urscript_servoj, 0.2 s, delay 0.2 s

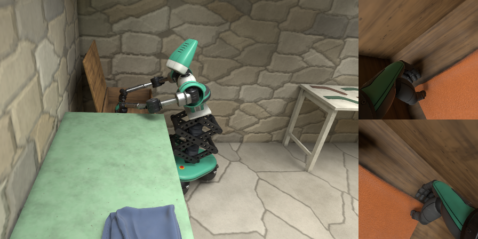R joints 69 42 -61 73 59 -71 24, 597 -266 567, -45 -1 -89, 89 4 -45, 37, tips 15 21 124, 21 73 125, 4 73 125, -12 72 122, -28 73 109. L joints 93 5 -102 56 74 -64 60, 596 -26 570, -44 -2 -90, -89 -4 44, 36, tips 15 -21 124, 21 -72 125, 4 -72 125, -12 -71 122, -28 -74 110. Torso joints 101. Base. Camera 613 1967 1750, -21 -86 -47, -98 18 11
servoj([1.1996, 0.7341, -1.0716, 1.2679, 1.0307, -1.2407, 0.4166]) # right
rq_move(157) # right
set_thumb([0.015, 0.021, 0.124]) # right
set_index([0.021, 0.073, 0.125]) # right
set_middle([0.004, 0.073, 0.125]) # right
set_ring([-0.012, 0.072, 0.122]) # right
set_little([-0.028, 0.073, 0.109]) # right
servoj([1.6189, 0.0936, -1.7784, 0.9799, 1.2843, -1.1179, 1.0492]) # left
rq_move(159) # left
set_thumb([0.015, -0.021, 0.124]) # left
set_index([0.021, -0.072, 0.125]) # left
set_middle([0.004, -0.072, 0.125]) # left
set_ring([-0.012, -0.071, 0.122]) # left
set_little([-0.028, -0.074, 0.110]) # left
set_torso([0.101])
set_base([0.000, 0.000, 0.0000])

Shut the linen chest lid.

servoj([1.2278, 0.7158, -1.0637, 1.2376, 1.0373, -1.2632, 0.3974]) # right
rq_move(163) # right
set_index([0.021, 0.072, 0.125]) # right
set_middle([0.004, 0.072, 0.126]) # right
set_little([-0.028, 0.074, 0.109]) # right
servoj([1.6315, 0.0803, -1.7591, 0.9443, 1.2997, -1.1345, 1.0143]) # left
rq_move(162) # left
set_thumb([0.015, -0.022, 0.124]) # left
set_index([0.021, -0.072, 0.126]) # left
set_ring([-0.013, -0.072, 0.122]) # left
set_base([0.000, 0.000, -0.0002])
